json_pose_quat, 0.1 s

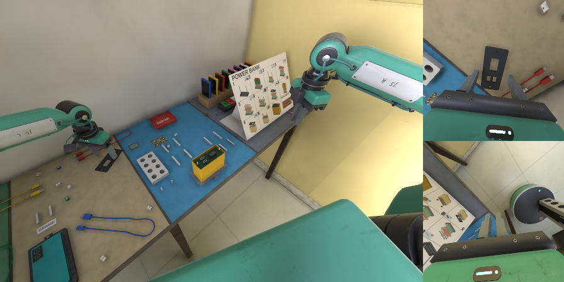R 437 -437 213, 0 0 -100, -99 14 0, 11. L 667 247 35, 0 0 -100, 50 87 0, 68. Base. Camera 130 -28 558, 65 -23 -73, -33 -94 0
{"right": {"position": [0.437, -0.437, 0.213], "rotation": [0.002, 0.655, -0.755, 0.000], "gripper": 0.011}, "left": {"position": [0.667, 0.247, 0.035], "rotation": [0.001, -0.260, -0.966, 0.001], "gripper": 0.068}, "base": [0.000, 0.000, 0.000]}

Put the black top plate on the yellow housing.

{"right": {"rotation": [0.002, 0.655, -0.755, 0.001]}, "left": {"position": [0.667, 0.247, 0.032], "rotation": [-0.001, -0.258, -0.966, 0.001]}}
